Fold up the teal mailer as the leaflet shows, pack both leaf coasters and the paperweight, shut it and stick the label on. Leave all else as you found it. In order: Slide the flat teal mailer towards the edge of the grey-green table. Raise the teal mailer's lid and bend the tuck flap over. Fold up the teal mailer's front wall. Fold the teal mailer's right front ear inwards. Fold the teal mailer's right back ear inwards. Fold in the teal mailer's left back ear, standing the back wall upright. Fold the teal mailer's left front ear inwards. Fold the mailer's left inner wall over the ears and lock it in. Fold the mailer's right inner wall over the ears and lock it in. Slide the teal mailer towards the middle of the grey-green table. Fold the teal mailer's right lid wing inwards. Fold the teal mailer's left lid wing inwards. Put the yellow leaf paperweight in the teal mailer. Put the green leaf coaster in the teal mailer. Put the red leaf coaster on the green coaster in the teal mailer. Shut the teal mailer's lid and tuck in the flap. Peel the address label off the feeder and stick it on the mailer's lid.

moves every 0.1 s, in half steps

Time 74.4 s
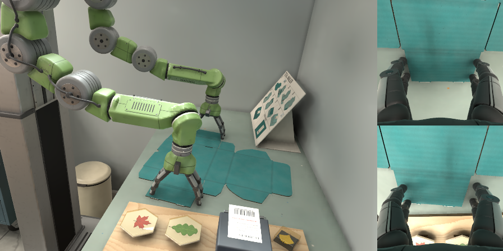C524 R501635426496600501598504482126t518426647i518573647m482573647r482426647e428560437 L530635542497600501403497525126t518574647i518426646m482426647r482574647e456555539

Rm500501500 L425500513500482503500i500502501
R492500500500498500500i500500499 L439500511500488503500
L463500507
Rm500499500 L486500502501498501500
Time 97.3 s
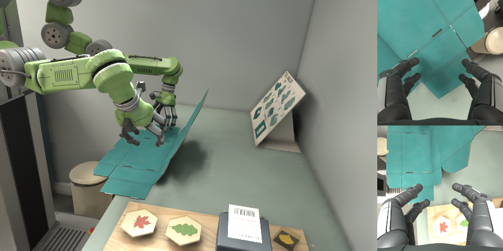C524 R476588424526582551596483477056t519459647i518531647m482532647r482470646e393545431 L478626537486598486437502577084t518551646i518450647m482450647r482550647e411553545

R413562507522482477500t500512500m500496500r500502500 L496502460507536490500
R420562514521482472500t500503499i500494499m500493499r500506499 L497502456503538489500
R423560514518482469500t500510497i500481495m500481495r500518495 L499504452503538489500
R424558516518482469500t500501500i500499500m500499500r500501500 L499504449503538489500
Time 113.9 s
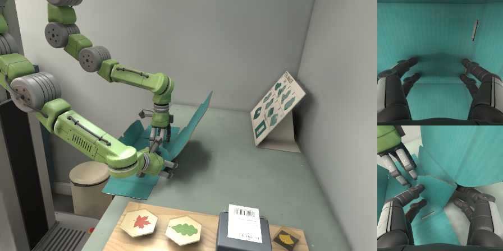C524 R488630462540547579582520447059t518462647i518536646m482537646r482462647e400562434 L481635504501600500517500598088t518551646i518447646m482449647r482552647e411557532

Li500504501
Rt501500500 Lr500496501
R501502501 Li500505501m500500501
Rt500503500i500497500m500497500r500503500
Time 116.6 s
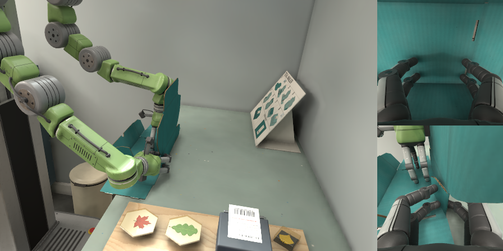C524 R484629464535536587593500463010t519489641i518515643m482516643r482493640e403564433 L481635504501600499518501598087t518551646i518448647m482449647r482552646e411557533

R498502483495506510500t500482504i500514502m500513502r500483505
R498502463495508513500t500479505i500518503m500516503r500482505 Li500512501
R498500448494512514500t500482503i500517502m500511502r500486503 Lm500502500r500484501
R497498435490514515500t500495501i500506501m500504501r500491502 Li500513501
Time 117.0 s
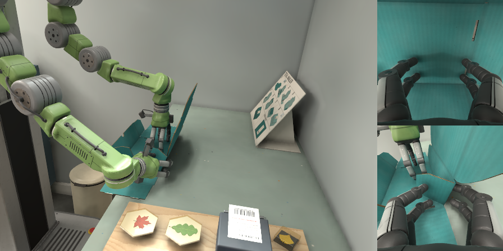C524 R483630457536541583590506458049t519467646i518532646m482531646r482475645e401563431 L481635504501600499518501598087t518551646i518448646m482449647r482552646e411558533

R494498429488514517500t500502500i500499501
R492498430487512515500r500497501
R489496459486496505500 Li500514501
R486490485483478494500 Lr500483501
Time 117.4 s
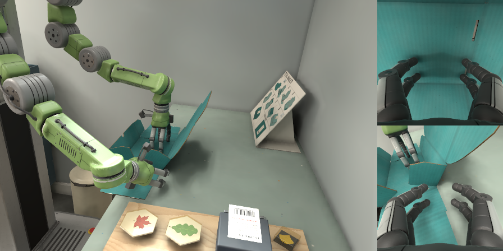C524 R481629444537552577587510452047t519469646i518532647m482531646r482470646e398562429 L481635504501600499518500598087t518551646i518448646m482450647r482552646e411558533

R484486501482466487500
R481486504481464485500 Li500514501
R483486505484466485500 Lr500482501
R481488504484466485500 Li500515501
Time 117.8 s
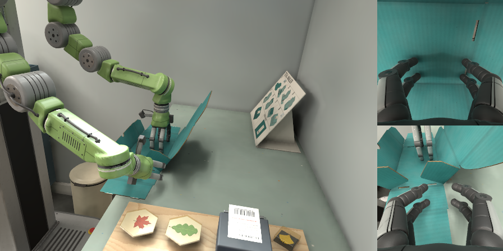C524 R477626444524559577596495473046t519469646i518531647m482531646r482470647e399560429 L481635504501600499518500598087t518551646i518448646m482450647r482552646e411557533

R481488504484466485500
R481486504484466485500
R484486504484466485500 Lr500481501
R483486505484464485500 Li500516501
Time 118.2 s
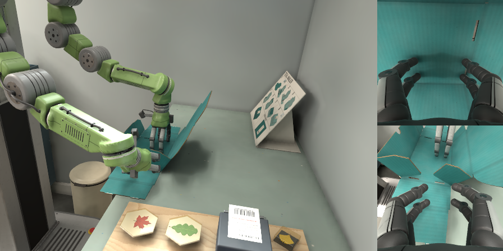C524 R473624444514565575598483496046t519469646i518531647m482531646r482469647e399559431 L481635504501600499518500598087t518551646i518448646m482450647r482552646e411557532

R481486504482466487500 Lm500500501
R481486504482466487500 Lr500480502
R481488504485466487500
R486486505485466487500
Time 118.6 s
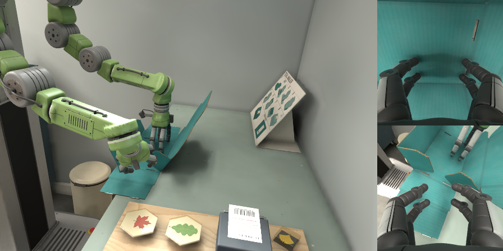C524 R468621445503574567593473526046t519469646i518531647m482531646r482469647e397558433 L481635504501600499517500598084t518551646i518450647m482450647r482551647e411557532

R488488511482466487500 Lr500481501
R495490515479466487500 Lm500500499
R499492520479468489500 Lr500481500
R501492521479468489500
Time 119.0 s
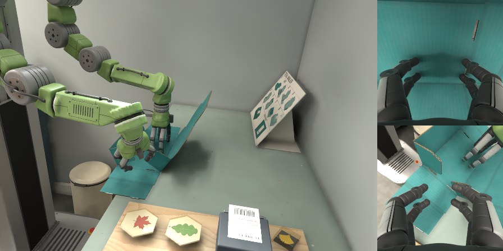C524 R466619447496583556581470551046t519469646i518531647m482531646r482469647e396558437 L481635504501600500517500598084t518551646i518451647m482450647r482551647e411557532

R501492521479468487500 Li500513500
R501492521479468487500
R501492521478468488500 Lr500481500
R498492521478468488500 Li500512501
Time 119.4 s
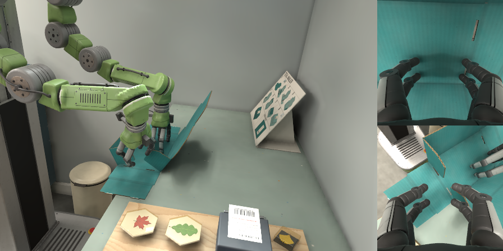C524 R465617451493591540563473572046t519469646i518531647m482531646r482469647e395558441 L481635504501600500517500599084t518551646i518451646m482450646r482550647e411557532

R499490520479468487500 Li500511501
R498492521479468487500
R501492521478470488500 Lr500482500
R499492523479470489500 Li500511501
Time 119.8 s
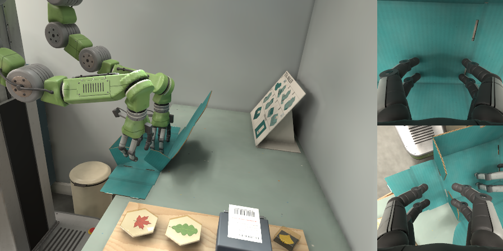C524 R465615454494596526545479587046t519469646i518531647m482531646r482469647e392559445 L481635504501600500517500599084t518551646i518451646m482450646r482550647e411557532

R501492521481468488500 Li500510501
R501498521478468488500 Lr500483500
R503518527478474491500
R506544533478480494500 Lr500484500
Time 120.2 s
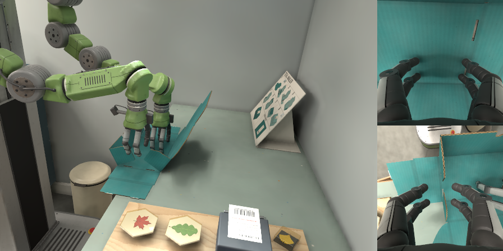C524 R465615459499600507521493598046t519469646i518531647m482531646r482469647e390561449 L481635504501600500517500598084t518551646i518451646m482450646r482549647e411557532

R506578524486488497500 Li500509501
R505598511493496498500 Lr500485500
R503584503
R501554501 Li500509501r500486500
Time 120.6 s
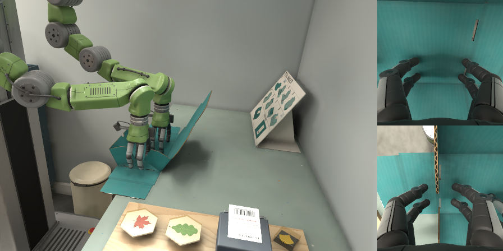C524 R466632463500600500516500599046t519469646i518531647m482531646r482469647e390566451 L481635504501600499517500598084t518551646i518451646m482450646r482548646e411557533

R500536500
R500530500 Li500508501r500487501
R499528499
Rm500501501 Lr500488501
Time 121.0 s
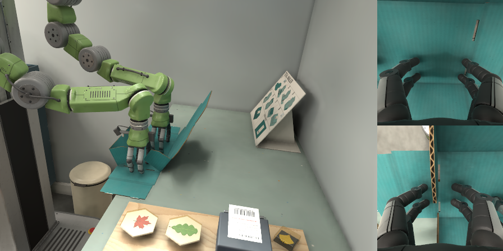C524 R466635463501600500516500599046t519469646i518530646m482530646r482469646e391567451 L481635504502600499517501599084t518551646i518451646m482450646r482548646e411557532

Ri500500501m500500501 Li500507501r500489501
Rt500504500i500494500m500494500r500506500 Lr500490501
Rt500508498i500489498m500489498r500511498 L490522504500500503500t500496500m500503500
Rt500509499i500488498m500488498r500513498 L487494512496494501500t500491500i500510500m500509500r500489500
Rr500510498 L486466524494486500500t500488500i500512500m500513500r500487500
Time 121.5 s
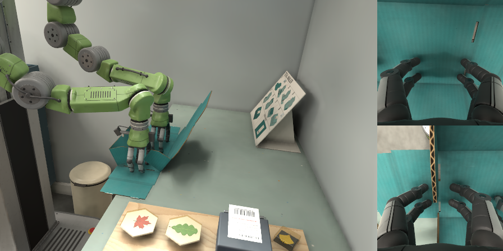C524 R466635462501600499516500599037t519471645i518524644m482523645r482477645e391567451 L480634505501600498516501599075t518547646i518456647m482453646r482542647e409558534

Rt499505500i500498500m500499500r500502500 L496458528490476504500t500490500i500512500m500513500r500488500
Rt499502501i500504502m500503502r500496502 L502476531488470511500t500492500i500512500m500512500r500490500
Rt499501501i500506502m500505502r500494502 L505492534487466515500t500490500i500505500m500510500r500495500
Rt499500501i500507502m500506502r500494501 L507494534487464515500t500495500i500505500m500505500r500496500
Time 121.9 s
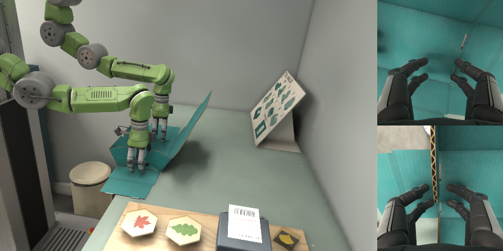C524 R466635462500600498516501599033t519472645i518520644m482521644r482479645e391567451 L479629510498600491498509600051t518536647i518468647m482467646r482531647e408556537

Ri500508502m500507502r500493501 L507494534487464515500t500495500i500503500m500504500
Rt499499501m500508502 L506496533487466515500i500506499m500505499r500495499
Ri500508502 L506494533487466515500t500490498i500515496m500515497r500485496
Ri500508502m500508502r500495501 L506494533487464515500t500498500i500503500m500502500r500497500
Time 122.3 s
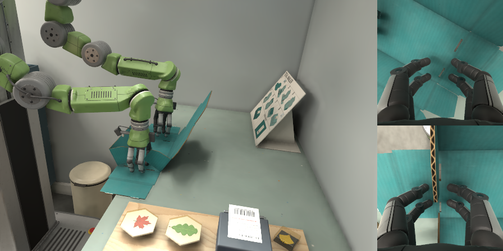C524 R466635462500600499516501599034t519471645i518521644m482521644r482476645e391567451 L480627517492598480472517594040t518529646i518473646m482473646r482526646e411553541

Rm500508502 L506496533487464515500i500496501m500496501r500505501
L507498531485464514500r500508502
Ri500508502r500495501 L512500527487466512500
Rt499499502r500495502 L512502524487466512500t500501500
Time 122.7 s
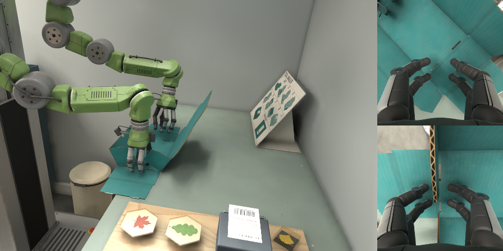C524 R466635462501600499516501599035t519471645i518522644m482522644r482475645e391567451 L481626524489593466444522580038t518527646i518473646m482473646r482527646e413552545

L512502522487464512500
L512502522487464512500
Ri500506502 L515502522488464511500
Rm500506502 L515502522488464511500
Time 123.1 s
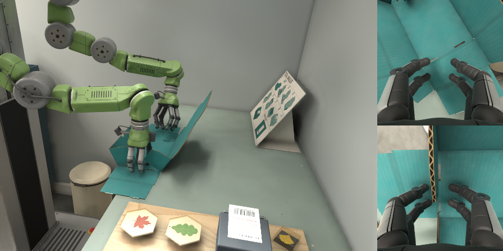C524 R466635463500600498516501599038t519470646i518524644m482524645r482474645e391567451 L484626529491589455423523560040t518528646i518472646m482472646r482527646e416551548

L511502520487464512500
L512502522487464512500
L512502522487464512500
L512502522488464511500
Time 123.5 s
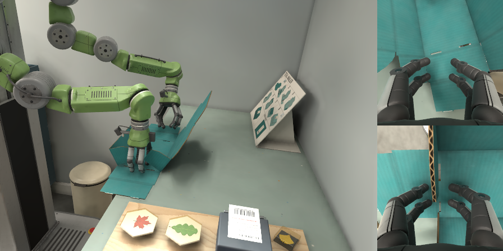C524 R466635463500600499516501599038t519471646i518524644m482524645r482474645e391567451 L486626533497583445409520535040t518528646i518472646m482472646r482527646e417550552

L512504522488464511500
L513504520487464512500
L512502519487464512500
L512500519488464511500
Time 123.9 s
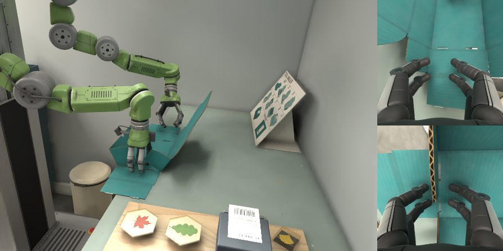C524 R466635463500600499516501599038t519471646i518524644m482524645r482474645e391567451 L488626537504578438402515512040t518528646i518472646m482472646r482527646e417550555

L511502520488464511500
L512502522487464512500
L516502520487464512500
L525502521485466514500
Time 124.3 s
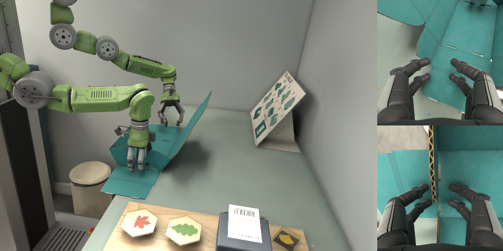C524 R466635463500600499516501599038t519471646i518524644m482524645r482474645e391567451 L491626542516572433402505481040t518528646i518472646m482472646r482527646e416550558

L553502524482470516500
L580504524480474519500
L590504514488474519500
L582510500502470520500
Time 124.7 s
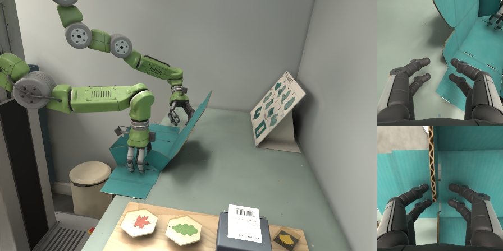C524 R466635463501600499516501599038t519471646i518525645m482524645r482474645e391567451 L503626546521566428407490465040t518528646i518472646m482472646r482528646e430547565

L574512491511468520500
L565512488512468519500
L544508492508480512500
L519506496504492504500
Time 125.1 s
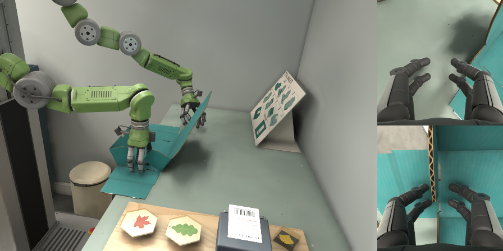C524 R466635463500600499516501599038t519470646i518524645m482524645r482474645e391567451 L518628545525573436419479444040t518528646i518472646m482472646r482528646e439544564

L504502499503498500500
hold
L502502496
hold
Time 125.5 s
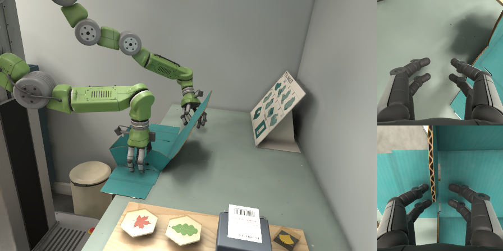C524 R466635463500600499516501599038t519470646i518524645m482524645r482474645e391567451 L518628545526573437420480443040t518528646i518472646m482472646r482528646e439544563

hold
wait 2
L503502497
L504504496
hold
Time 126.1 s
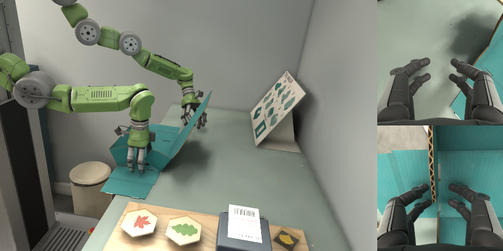C524 R466635463500600499516501599038t519470646i518524645m482524645r482474645e391567451 L518629545526573437420480444040t518528646i518472646m482472646r482528646e439544563

hold
hold
L498502463494504500500t500504500i500496500m500496500r500505500e489520485
L491502432489510497500t500509500i500491500m500491500r500509500
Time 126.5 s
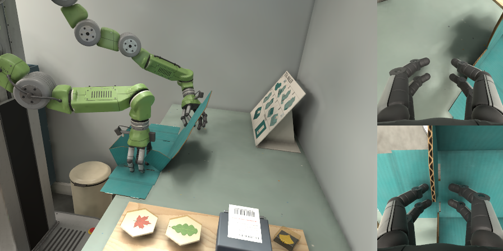C524 R466635463500600498516501599038t519470646i518524645m482524645r482474645e391567451 L518629540525572435419479446044t518530646i518470646m482470646r482530647e439546562

L472502441486520491500
L459498470485526484500r500507500
R494526500 L443510480484528482500r500512501
L440512480484528482500r500514501
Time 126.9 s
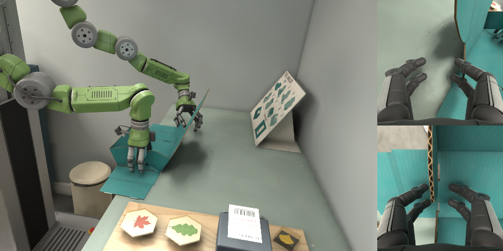C524 R466635463501600498516502599039t519469646i518524645m482524645r482472646e391567451 L509628535519562424408484464056t519535646i518464646m482463646r482532646e435549562

L436514472485524487500r500513501
L439508464483518491500r500508501
L456504453487506501500t500502500r500499500
L476504443491496508500r500496500
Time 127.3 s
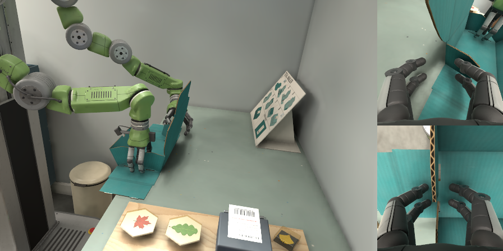C524 R466635463501600499516501599039t519470646i518525645m482525645r482473646e391567451 L499629528514554417404485474056t518536646i518464646m482463646r482541647e429553560

L489504439493494510500t500503501
L495504439491498505500
L496502440490500501500
L496502446490500498500r500499500
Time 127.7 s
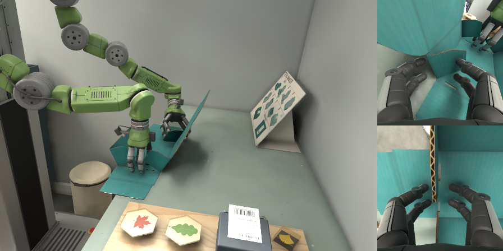C524 R466635463501600499516501599039t519470646i518525645m482525645r482473646e391567451 L497629516513550414406479474059t518538647i518464646m482463646r482538647e427555555

L497502467
L499502487
hold
Lt500499499
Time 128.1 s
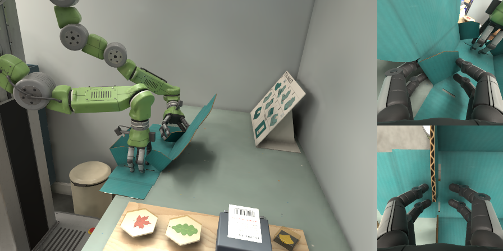C524 R466635463501600499516501599039t519470646i518525645m482525645r482473646e391567451 L496629512514547413406479474059t518538647i518464646m482463646r482537647e426556553

L501502499499502499500t500497499i500503500m500503500r500497500
L497502497497506494500t500491500i500508500m500508500r500492500
L496502496496508490500t500488500i500512500m500512500r500488500e500510503
L493502496493510487500t500488500i500499500m500512500r500488500
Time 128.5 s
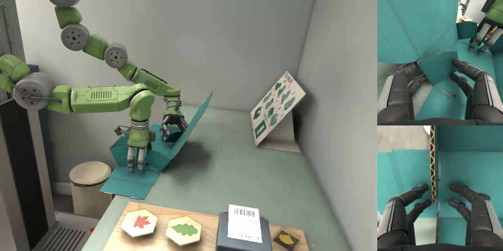C524 R466635463501600499516501599039t519470646i518525645m482525645r482473646e391568451 L495629511512544411404484479043t518529647i518469647m482472646r482528647e426557554

L493502496493512487500t500488500m500512500r500488500
L493502496493512487500t500496500i500503500m500501500r500498500
L492502494493512487500t500493497i500520496m500513496r500488496
L492502494493512487500t500485493i500534489m500527488r500476489
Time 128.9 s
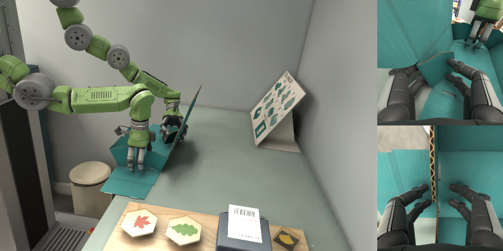C524 R466635463501600499516501599039t519470646i518525645m482525645r482473646e390568451 L494629511509539408401493488028t518519645i518475646m482479646r482517645e429558555

L492502494493512487500t500479490i500537485m500535483r500469484
L489504494493512487500i500521491m500526487r500479489
L490502493493510487500t500485494i500521491m500527487r500478489
L493502493496506493500
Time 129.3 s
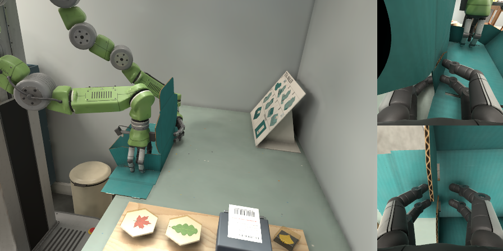C524 R466635463501600499515501599040t519469646i518525645m482525645r482472646e391568451 L492629511505534406400502495003t518509642i518490641m482489642r482506641e431559556

Li500522490
Lm500526487
Lt500489495i500518491m500522489r500483491
Lt500491496i500515493m500519491r500485493
Lt500492497i500513495m500517493r500488495
Lt500492496i500513494m500518492r500487493
Lt500490495i500515493m500520491r500485492
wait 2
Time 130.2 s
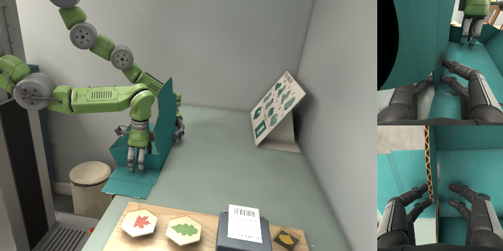C524 R466635463501600499516501599040t519469646i518525645m482525645r482472646e391568451 L492629511505534406400502496004t518510643i518490642m482489643r482506642e432559556

R486492500t500508499i500494500m500493500r500508499
R477458499t500518496i500481495m500481495r500521494
R486442497t500525491i500469487m500469487r500533487 Lr500483491
R489454494501498499500t500524490i500469485m500469485r500532485
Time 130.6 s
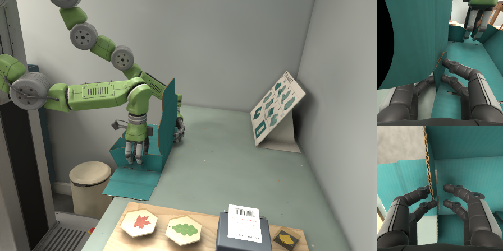C524 R464630463500600500516500599015t519482644i518514643m482514643r482486643e387567450 L493629510504534406400502496004t518510643i518490642m482490643r482508642e432559556

R493476496t500513496i500484494m500483494r500517494 L493500498500500500500i500516492
R499490499501500501500t500504500i500497501m500493499r500507499 Lm500518491
Rt500500502i500501503m500498501r500502501
Rt500497502i500504503m500501501r500499501
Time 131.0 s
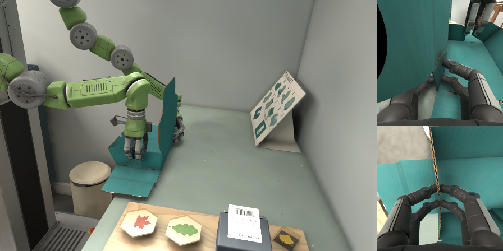C524 R464626462500600500515500599000t519489643i518506641m482507642r482492642e387566450 L492629510504533406400502497004t519510643i518490642m482490643r482508642e432559556

R497498500t500496501i500506502m500503501r500497501
Rt500498501i500504502m500502501r500498501 L496502498
R497498497t500503500i500498500m500498500r500503500 Lt500492496i500514493m500516492r500483491
R499498493500496500500t500509497i500489496m500490496r500511496 Lt500495498i500509496m500511495r500488494
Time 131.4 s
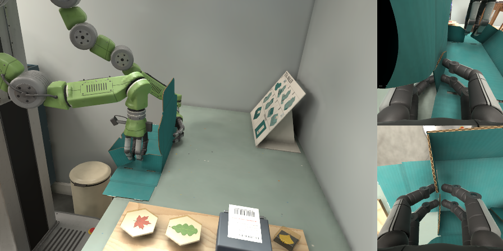C524 R464625462500600500515500599007t519487645i518510644m482509644r482490644e387566450 L492629510504534406400502496004t519510643i518490642m482490643r482508642e432559556

R500498492500494500500t500497502i500505503m500505503r500495503 Lt500493497i500512495m500514494r500486493
R499498493t500495503i500506504m500505503r500495503 Lt500491496i500515493m500516492r500483491
Rt500502500i500498500m500496499r500504499 Lt500490495i500516492m500518491r500482490
Rt500512495i500484493m500484493r500516493
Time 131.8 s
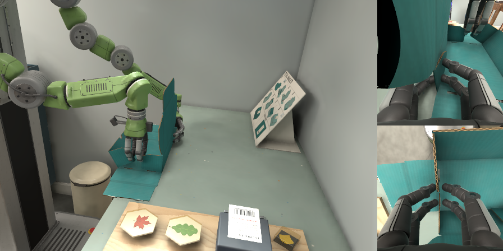C524 R464625461500600500513500599008t519487646i518511646m482511645r482489646e387566450 L492629510504534406400502496004t519510643i518490642m482490643r482508642e432559556

Rt500500501i500501501m500502501r500499501
Rt500497502i500503502m500503502r500498502
Rt500504499i500495498m500494498r500507498
Rt500512495i500483492m500483492r500517492
